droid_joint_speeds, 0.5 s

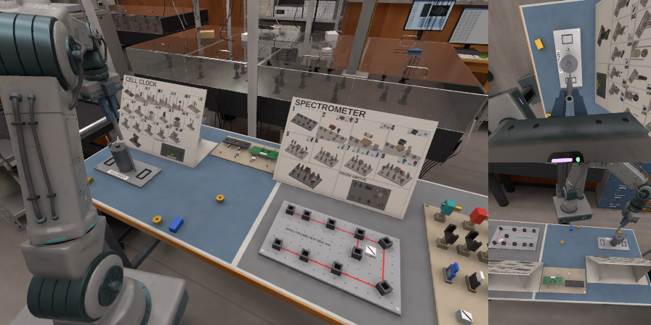R joints -6 20 26 85 -9 77 -42, 515 219 246, 0 0 -100, 97 -26 0, 13. Torso joints 494. Base. Camera -78 -333 595, 77 16 -62, 19 -98 -1

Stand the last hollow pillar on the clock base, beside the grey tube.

[0.01, 0.02, -0.01, 0.16, -0.01, -0.18, 0.00, 0.92, 0.000, 0.000, 0.000, 0.000]
